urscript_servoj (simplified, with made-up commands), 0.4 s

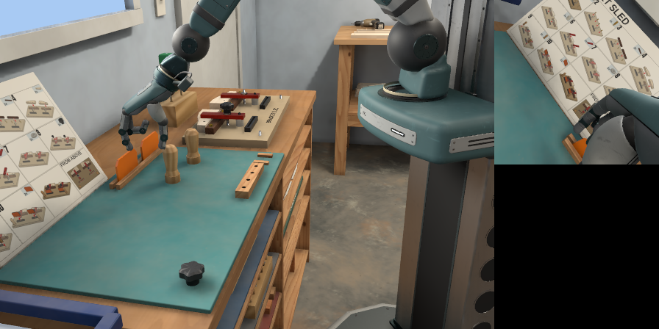R joints 15 30 111 1 -1, 628 -132 930, -1 -1 -100, 97 -25 0, 34, tips 15 13 124, 15 81 125, 6 43 74. Torso joints 638. Base. Camera 671 857 1284, -24 -89 -39, -96 27 -3
servoj([0.2573, 0.5297, 1.9321, 0.0252, -0.0101])
rq_move(163)
set_thumb([0.015, 0.013, 0.124])
set_index([0.015, 0.081, 0.125])
set_middle([0.006, 0.043, 0.074])
set_torso([0.638])
set_base([0.000, 0.000, 0.0000])

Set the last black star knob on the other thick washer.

servoj([0.0807, 0.5281, 1.9502, 0.0050, -0.0072])
rq_move(162)
set_index([0.015, 0.082, 0.125])
